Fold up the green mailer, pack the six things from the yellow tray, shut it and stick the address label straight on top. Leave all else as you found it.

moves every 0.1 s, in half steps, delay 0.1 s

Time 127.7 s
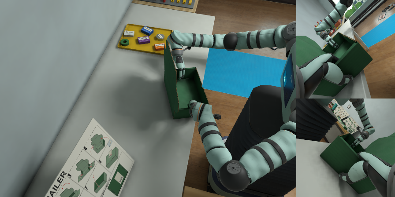C553 R543750477502597478512478403006t512531604i517548604m504550604e609714506 L552748416499600507516507402008t513472605i518452605m504451606e566688320

R503508499503500499500t502513495i500492497m500498499 L500502500502500501500t500497499i499504499m500504499
R503504499507500500500t502515494i500490496m500497499 L500506500506500501500t501490496i499509497m500506498
R504500498512500500500t502516494i499489496m500496499 L499510502509500501500t502483493i499513495m500509497
R502496497512500500500 L498514499509500501500t502481492i499513495
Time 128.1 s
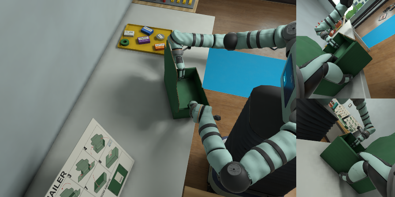C553 R543750477502598481512481402005t513532603i518548604m504550604e609714506 L552748416498599510516510402005t513471604i517453605m504453605e567689319

R502496497509500501500 L498512499506500501500t502480492i499511496m500506498
Lt502481492
R504492498500502500500 L496504500502504501500
R507482497500508500500 L487492499500508500500
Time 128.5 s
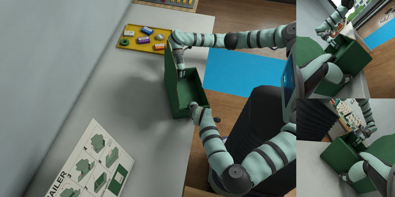C553 R543750476501599486511486402005t512531604i517547604m504549604e609713506 L552749416498599514515514402004t513470604i517454605m503453605e568690318

R515482495500516500500 L475490499498516499500
R524488491500526500500 L464492497500526500500
R532494489500532500500t503517493 L460492497502532501500
R533496487498534499500e551540512 L457492497502534501500
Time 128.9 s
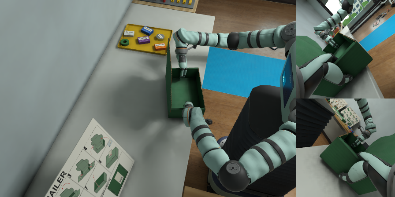C553 R546747476499599487496487401005t512530604i517547604m504548604e614717511 L545748415500599513500513401004t512471604i516455605m503454605e566687319

R529498487497532501500 L459494498500534500500
R526498488497530501500 L462496498500530500500
R520498491498522499500 L474496501502522501500
L490498501
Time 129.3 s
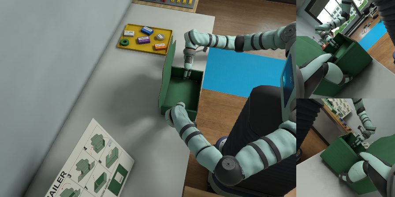C553 R552747473496599487473486405005t512531604i517548604m504549604e625724514 L537747414504599514477514404004t512471604i516455605m503454605e564691325

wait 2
L503496499
hold
Lt502480492i500509496
R502502501
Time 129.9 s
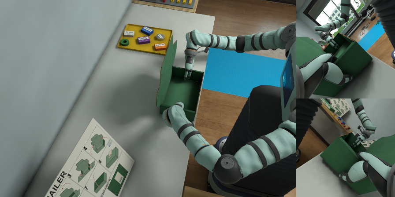C553 R552747473496599487472486405005t512531604i517548604m504549604e627725514 L536747414503599514475514404004t512471604i516455605m503454605e564692326

hold
hold
hold
B503499500
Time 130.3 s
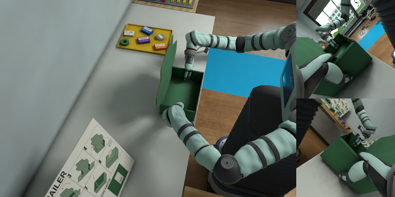C553 R552747473496599487472486405005t513531604i517548604m504549604e627725514 L536747414503599514475514404004t512471604i516454605m503453605e564692326

B513496500
B527493500
B539490500
B547488499
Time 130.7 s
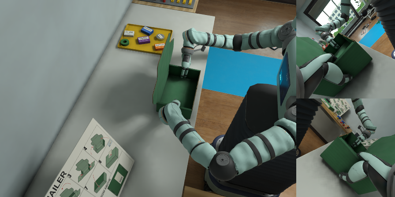C553 R546747477496599487472486405005t513531604i517548604m504549604e621725517 L530747418503599514475514404004t512470604i516454605m503453605e558692330

B551486499
B551486500
B546488500
B538490499
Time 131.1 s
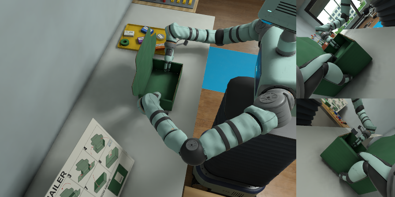C553 R523748491497599487471486405005t513531604i517548604m504549604e599725531 L506748432504599514475514404004t512471604i516454605m503453605e535691343

B527493499
L505494496500500500500t501481493m500507497 B512497500
hold
hold
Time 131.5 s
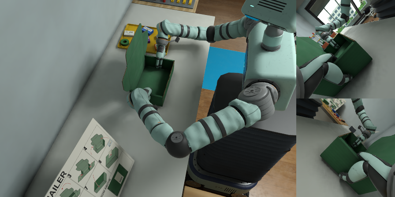C553 R517748495497599486471486405005t513531604i517548604m504549604e593726535 L500748436504599513475514404004t512470604i516454605m503453605e529691347

hold
hold
hold
hold
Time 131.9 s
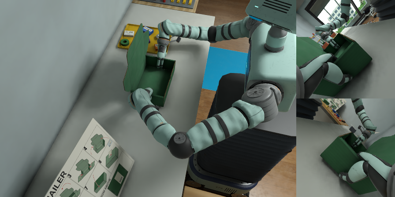C553 R517748494496599487471486405005t513531604i517548604m504549604e592725535 L501748435504599513475514404004t512470604i516454605m502453605e528692347

hold
hold
Rt502515494i500489495m500496498
hold
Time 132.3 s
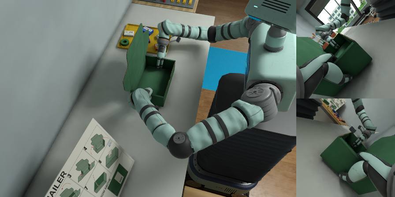C553 R518747494496599487471486405005t513531604i517548604m504549604e592725535 L501747435504599514475514404004t512470604i516454605m502453605e529691347

R500502500 L502502501
R503508499 L503508499
R503510499 L503510499
R503510499 L503510499
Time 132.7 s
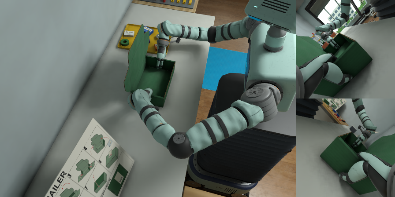C553 R518749494496599487471486405005t512531604i517548604m503549604e593726534 L501748435504599514475514404004t512470604i516454605m502453605e529692347

R503506499 L503512499m501508496
R501504498 L501512498
L501512498
hold
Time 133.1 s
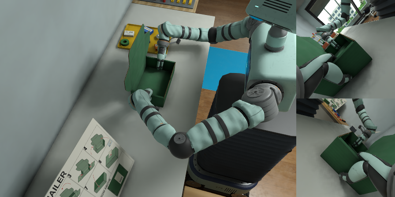C553 R518750494496599486471486405004t512531604i517548604m503549604e593727534 L501749435503599514475514404004t511470604i516454605m502453605e529693348

hold
Rt502509497i500493498m500498499 Lt501489497i500506498m501505498
Rt500502500i500499500m500499500 Lt500498500i500501500m500501500
Rt500499500i500501500m500501500 Lt500501500i500499500m500499500
Rt500499500i500501500m500502500 Lt500501500i500499500m500499500
Rt500498500i500502500m500503500 Lt500502499i500498499m500498499
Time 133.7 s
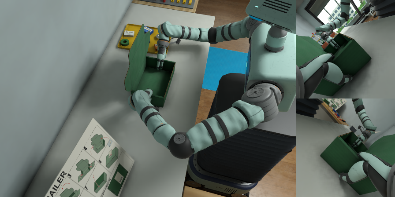C553 R518750494496599486471486405007t512530604i517549605m503550604e593727534 L501750435504599514475514404007t511472604i516452605m502452605e529693348

Rt500498500i500503500m500503500 Lt500502500i500498500m500498500
Rt500491500i500509500m500508501 Lt501508500i500492500m500491500
Rt501485500i500516500m500513501 Lt501513500i500487500m500487500
Rt501482500i500519500m500518501 Lt501513500i501485500m501486500
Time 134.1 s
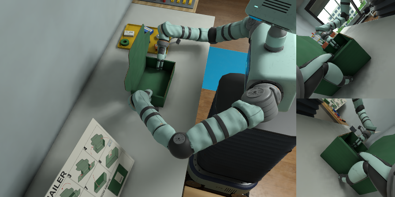C553 R518750494496599486471486405018t512525604i517555605m503555604e593727534 L501750435504599514475514404016t511476604i516447605m502447605e529694348

Rt501486500i501513500m500513500 Lt501509500
Lm501495500
hold
Rm500501500
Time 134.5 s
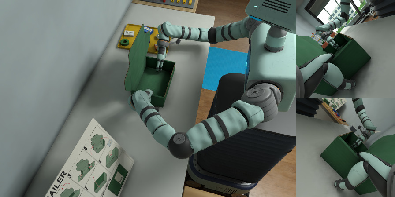C553 R518750494496599486471486405049t513509604i518570605m503570605e593727534 L501750435504599514475514404039t512487604i517435605m503435605e529693348

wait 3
R500496500 L503494499
R500480500 L503480499
R501464498 L500462500
R503450499 L500446500497500501500
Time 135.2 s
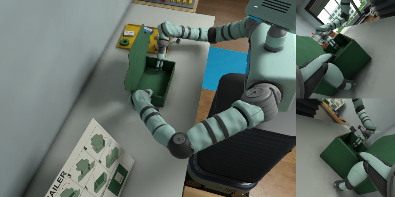C553 R517749494496599487471486405050t513508604i518570605m503571605e593726534 L501749435504599514475514404040t513487604i517434605m503434605e529693347

R503438499503500499500 L503434499495500501500
R502426497508500498500 L504420498492500502500
R504420498512504500500 L503418488490494501500
R509422505515512507500e489462522 L507428465490480497500e509438470
